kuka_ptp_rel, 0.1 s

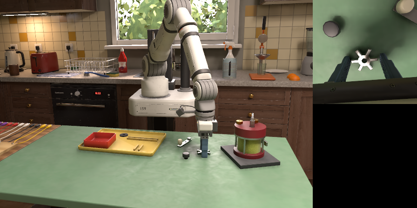R joints -28 47 98 0 36 -67, 557 265 12, 0 0 -100, -100 -8 0, 59. Torso joints 535. Base. Camera 1568 271 438, -96 -17 -24, -17 99 -2

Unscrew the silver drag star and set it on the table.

GRIP(65.9)
